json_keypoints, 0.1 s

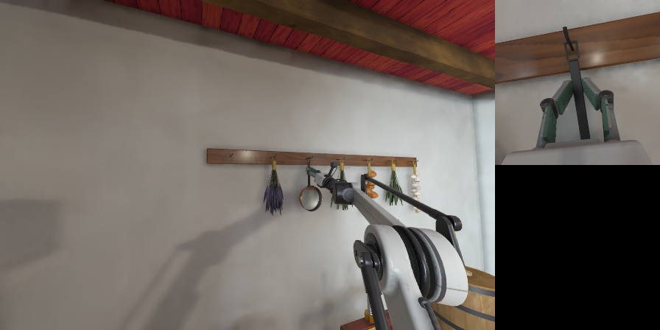R 929 -442 1771, 91 4 42, 4 -100 0, 17. Base. Head -15 -3. Camera 65 177 1749, 96 -26 5, -26 -97 0
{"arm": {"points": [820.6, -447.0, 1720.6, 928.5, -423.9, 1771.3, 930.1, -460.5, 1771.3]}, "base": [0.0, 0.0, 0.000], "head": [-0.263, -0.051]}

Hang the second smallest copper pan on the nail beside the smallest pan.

{"arm": {"points": [819.4, -447.5, 1724.6, 927.6, -432.7, 1775.3, 928.5, -453.1, 1775.3]}, "base": [-0.1, 0.0, 0.000], "head": [-0.260, -0.052]}
